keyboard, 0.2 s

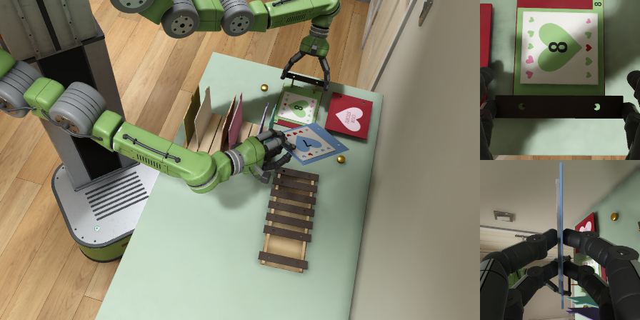R 171 960 628, 84 25 48, -8 93 -36, 0, tips 19 -6 145, 18 8 145, -18 8 146, -18 -7 146. L 282 1147 1016, -15 87 -48, -96 0 29, 126, tips 18 73 147, 18 -72 147, -18 -74 146, -18 74 146. Base. Camera 1219, 5 85 52, 100 -6 0

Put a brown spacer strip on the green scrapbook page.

L> f10
